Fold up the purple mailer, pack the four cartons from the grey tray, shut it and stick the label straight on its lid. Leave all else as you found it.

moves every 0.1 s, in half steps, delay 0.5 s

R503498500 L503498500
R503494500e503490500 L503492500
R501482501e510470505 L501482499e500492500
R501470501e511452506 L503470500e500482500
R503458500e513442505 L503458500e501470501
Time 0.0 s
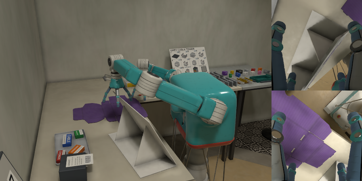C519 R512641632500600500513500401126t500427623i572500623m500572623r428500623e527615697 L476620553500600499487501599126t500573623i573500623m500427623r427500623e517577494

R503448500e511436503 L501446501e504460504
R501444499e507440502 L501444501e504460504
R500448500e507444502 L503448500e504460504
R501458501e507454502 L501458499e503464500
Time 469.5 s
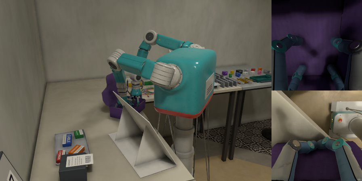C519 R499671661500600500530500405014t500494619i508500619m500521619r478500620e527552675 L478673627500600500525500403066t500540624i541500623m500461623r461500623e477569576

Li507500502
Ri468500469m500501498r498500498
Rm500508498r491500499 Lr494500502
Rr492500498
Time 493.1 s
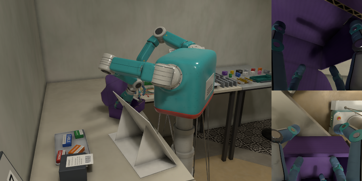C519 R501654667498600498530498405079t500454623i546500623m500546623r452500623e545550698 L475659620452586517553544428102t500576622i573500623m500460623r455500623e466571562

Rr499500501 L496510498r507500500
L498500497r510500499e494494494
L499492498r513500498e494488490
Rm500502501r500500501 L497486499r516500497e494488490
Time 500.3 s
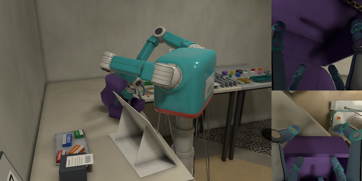C519 R500654667498600498530498405080t500454623i546500623m500547623r453500623e545550698 L475656621453586517554544429104t500577621i573500623m500460623r459500623e466569562

hold
hold
L499500503
L499502503
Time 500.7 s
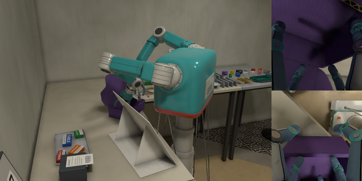C519 R500654667498600498530498405080t500454623i546500623m500547623r454500623e545550698 L474657621453586518554544429104t500577621i573500623m500460623r459500623e466570562

Rm500496501 L500504500
L500508500
L500510500r501500501
L500514500
Rr508500500 L499516498501498497500r503500502
L499520498r505500503
L499524498r507500503
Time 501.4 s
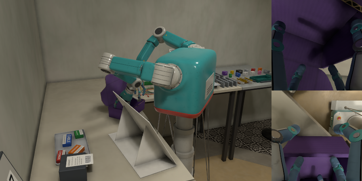C519 R500654667498600498530498405080t500454623i546500623m500547623r454500623e545550698 L474658621452586518554544429104t500577621i573500623m500460623r458500622e466571563

L498526497r508500503
Rm500496501 L495526496r509500503
L495526496r511500502
Lr512500502
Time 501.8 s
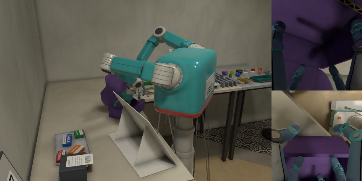C519 R500654667498600498530499405079t500454623i546500623m500547623r453500623e545550698 L475658621451585517554545429104t500577621i573500623m500460623r456500623e467571563

Lr513500501
Rm500495501 Lr515500500
Lr516500499
Lr516500498
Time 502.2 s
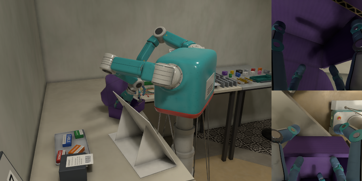C519 R501654667498600498530499405079t500454623i546500623m500547623r453500623e545550698 L475658621449585516553545428104t500577621i573500623m500460623r456500624e467572564

L498528497504504491500r516500498
L501528497502506492500
L502528496501506490500r513500501
L502528496501506490500r509500503
L502528496499506491500r508500503
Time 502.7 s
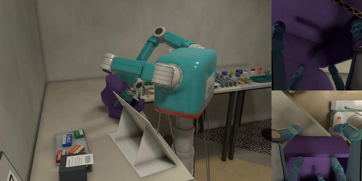C519 R501654667498600498530498405079t500454623i546500623m500547623r453500623e545550698 L474658621449585516553545428104t500577621i573500623m500460623r459500623e467571564

L500528496499506491500r508500503
L497528495r508500503
hold
hold
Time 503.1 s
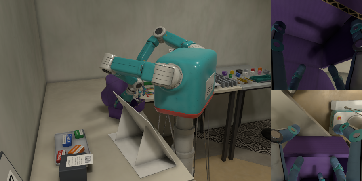C519 R501654667498600498530498405079t500454623i546500623m500547623r453500623e545550698 L474659621449584516550545426103t500577621i573500623m500460623r458500622e467571564

Lr509500503
hold
hold
L493526497505498488500
Rm500495501 L492524498507492489500
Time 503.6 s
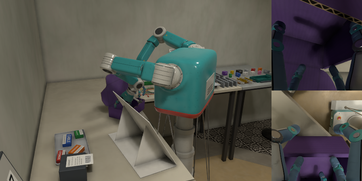C519 R501654667498600498530498405079t500454623i546500623m500547623r454500623e545550698 L475659621449584516548544424102t500576622i573500623m500460623r456500623e468571565

L492522498509490488500r503500500
L493522500509492488500r505500499
L495516499507494489500r506500498
L496506498r508500500
Rr508500500 L498500497r509500501e490492487
L501494497r509500503
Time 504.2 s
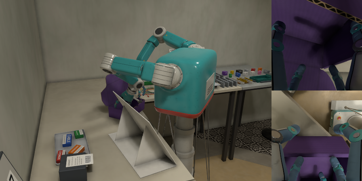C519 R501654667498600498530498405079t500454623i546500623m500547623r454500623e545550698 L475659621449584516550545426103t500577621i573500623m500460623r457500624e468572565

Rm500494501 L502488499r508500503
L501484502502500496500r506500503
Lr499500501
Lr495500499
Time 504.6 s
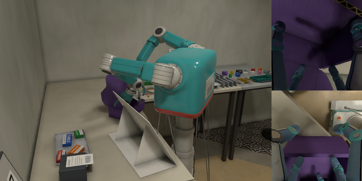C519 R500654667498600498530498405079t500454623i546500623m500547623r454500623e545550698 L474658621451585516555545430104t500577621i573500623m500460623r458500622e467571563

Lr494500498
hold
L502498503499502498500t500491502i495500500r499500499
L507498516492512486500t500482502i488500500
